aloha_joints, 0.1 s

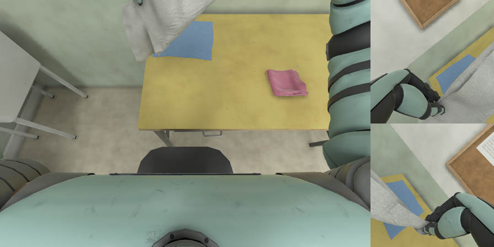R joints 83 42 -26 103 106 -138 99, 546 -120 1169, 9 2 -100, 99 14 9, 0, tips 12 38 104, 19 41 105, 3 40 106. L joints 111 67 -79 110 100 -82 102, 539 119 1127, 6 -17 -98, -100 -3 -6, 0, tips 13 -30 106, 19 -41 105, 3 -41 107. Torso joints 229. Base. Head 0 63. Camera 126 0 1324, 32 0 -95, 0 -100 0
[1.943, 1.174, -1.382, 1.925, 1.752, -1.431, 1.772, 0.00, 0.013, -0.030, 0.106, 0.019, -0.041, 0.105, 0.003, -0.041, 0.107, 1.456, 0.740, -0.460, 1.801, 1.843, -2.407, 1.729, 0.00, 0.012, 0.038, 0.104, 0.019, 0.041, 0.105, 0.003, 0.040, 0.106, 0.229, 0.000, 0.000, 0.000, -0.001, 1.100]

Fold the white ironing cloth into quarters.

[1.988, 1.146, -1.396, 1.878, 1.782, -1.503, 1.721, 0.00, 0.018, -0.068, 0.084, 0.014, -0.017, 0.091, 0.005, -0.026, 0.097, 1.463, 0.735, -0.500, 1.799, 1.829, -2.439, 1.826, 0.00, 0.018, 0.070, 0.084, 0.014, 0.017, 0.091, 0.005, 0.026, 0.097, 0.229, 0.000, 0.000, 0.000, -0.002, 1.099]
